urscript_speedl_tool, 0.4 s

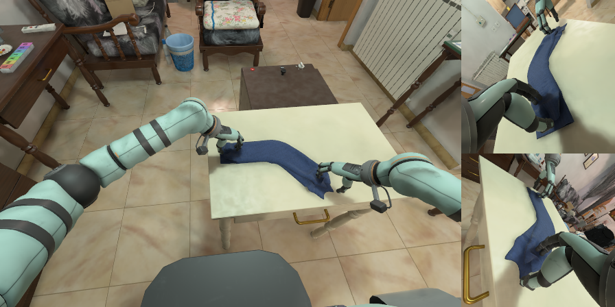R 303 527 248, -1 100 0, -67 -1 74, 55, tips 13 6 105, 18 73 105, 3 73 105. L 2 526 366, 0 100 0, -94 -1 -33, 40, tips 12 -13 105, 18 -66 106, 3 -66 105. Base. Head -6 49. Camera 1355, 1 83 55, 100 -1 0

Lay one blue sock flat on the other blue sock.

speedl(in_tool([0.009, 0.037, -0.017, 0.00, 0.00, 0.04]), a=5) # right
rq_move(85) # right
set_thumb([0.000, 0.000, 0.000]) # right
set_index([0.000, 0.000, 0.000]) # right
set_middle([0.000, 0.000, 0.000]) # right
speedl(in_tool([-0.001, 0.009, -0.070, 0.00, 0.00, 0.00]), a=5) # left
rq_move(128) # left
set_thumb([0.000, 0.000, 0.000]) # left
set_index([0.000, 0.000, 0.000]) # left
set_middle([0.000, 0.000, 0.000]) # left
set_base([0.000, 0.000, 0.000])
set_head([0.00, 0.00])
